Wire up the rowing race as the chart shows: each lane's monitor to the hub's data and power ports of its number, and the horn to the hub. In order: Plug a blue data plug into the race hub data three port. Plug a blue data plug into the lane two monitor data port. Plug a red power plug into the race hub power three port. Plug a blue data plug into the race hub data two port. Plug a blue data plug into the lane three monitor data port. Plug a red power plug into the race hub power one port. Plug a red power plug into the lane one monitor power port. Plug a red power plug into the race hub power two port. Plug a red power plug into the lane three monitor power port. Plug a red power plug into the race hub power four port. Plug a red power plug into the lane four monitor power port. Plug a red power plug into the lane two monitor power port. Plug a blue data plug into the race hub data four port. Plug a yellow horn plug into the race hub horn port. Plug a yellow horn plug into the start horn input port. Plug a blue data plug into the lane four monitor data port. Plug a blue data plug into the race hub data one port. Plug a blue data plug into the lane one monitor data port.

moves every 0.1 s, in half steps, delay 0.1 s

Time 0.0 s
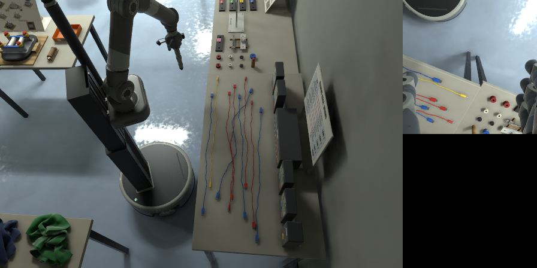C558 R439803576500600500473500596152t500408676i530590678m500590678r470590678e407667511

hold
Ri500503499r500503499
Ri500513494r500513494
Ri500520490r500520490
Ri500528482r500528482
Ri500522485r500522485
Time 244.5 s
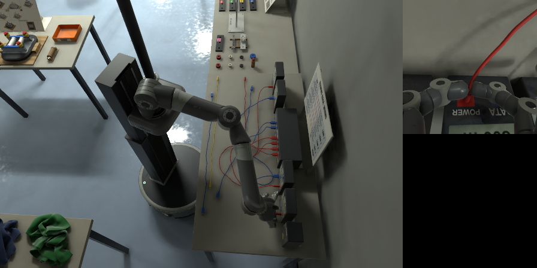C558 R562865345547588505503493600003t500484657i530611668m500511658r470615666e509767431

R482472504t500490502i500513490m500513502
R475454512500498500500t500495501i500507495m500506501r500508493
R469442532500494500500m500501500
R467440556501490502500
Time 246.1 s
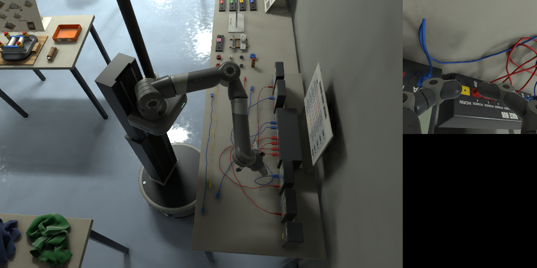C558 R551852413540588525461492592021t500477658i530624658m500521660r470617664e512751483

R496502604503480501500r500505496e475494569
R496504604503480501500r500505496e472494571
R497502601501480502500r500505496e469494570
R497502601501480502500r500504496e464492565
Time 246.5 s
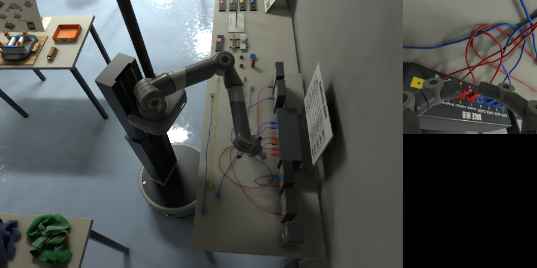C558 R550852439534589531446491584021t500477658i530624658m500521660r470622659e504749504

R498504603501480502500e465492561
R496504604501482502500r500503497e459490563
R495502602503482501500r500503497e456492563
R495502602503480501500e458498555
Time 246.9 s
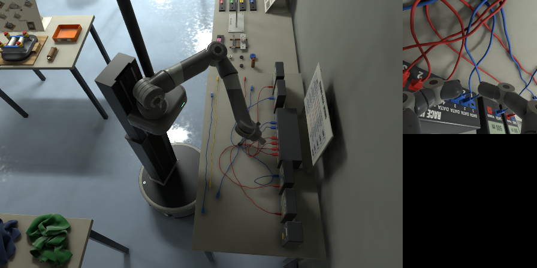C558 R549853462528589536434490575021t500477658i530624658m500521660r470621660e495748518

R498500603500480500500e453496555
R498502603500480500500e453492551
R496504604501480502500r500503497e455494545
R498502603501480502500e452496545
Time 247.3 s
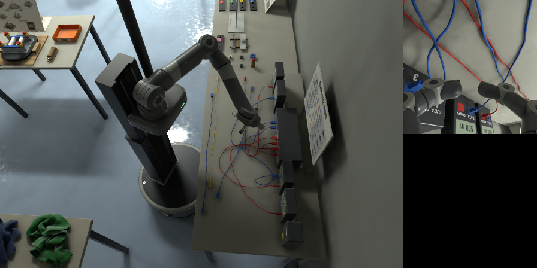C558 R549853486522589540424490564021t500477658i530624658m500521660r470620661e484746530

R497502601501480502500e456498538
R496502604503482501500r500503497e455496537
R498500603502482499500e454496535
R496502604500480500500r500503497e458502529
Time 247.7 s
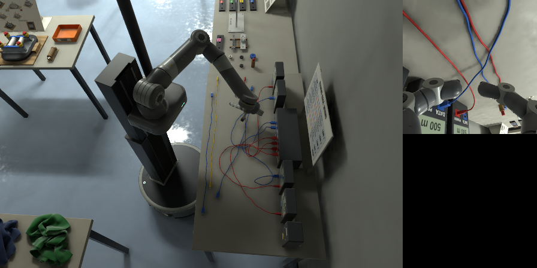C558 R548854509515589543415489552021t500477658i530624658m500521660r470618663e474746539

R497502601501480502500r500506494e463500524
R498502603501480502500e463506524
R498500603500480500500
R495504602500482500500
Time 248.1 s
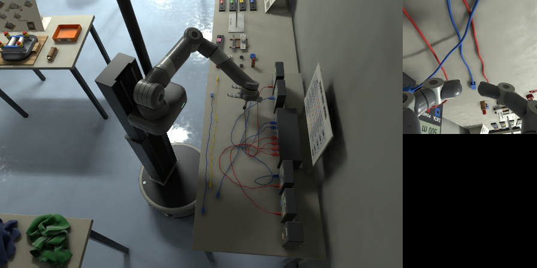C558 R547854532507589545408489538021t500477658i530624658m500521660r470619662e466747544

R496504604500482500500
R498500605502480499500e476510511
R497502601500480500500e483518510
R497504601501482502500e488514508
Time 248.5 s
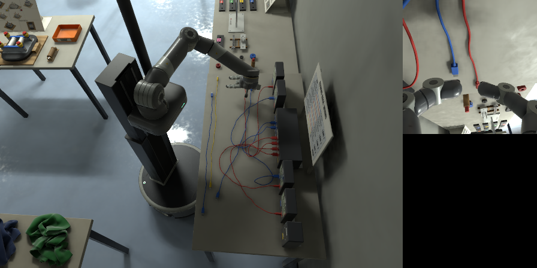C558 R546855556500589545404488524021t500477658i530624658m500521660r470619662e461749547

R498512594502486499500
R498526576500488500500
R500526560500490500500
R501526539502494499500
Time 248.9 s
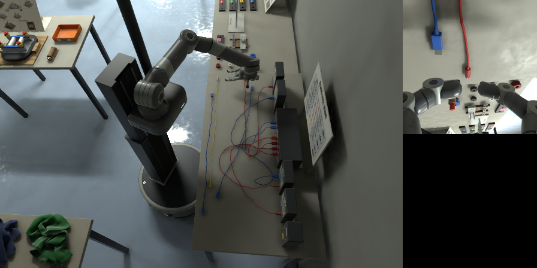C558 R546860574495589544402488514021t500477658i530624658m500521660r470619662e461754547

R500516518
hold
hold
hold
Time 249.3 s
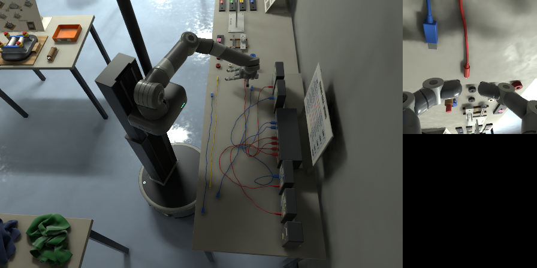C558 R546862576495589545402488513021t500477658i530624658m500521660r470619662e462755546

R500520509500496500500
R500538520500494500500e512538492
R500544518500494500500e509538491
R500538513500496500500e509534491
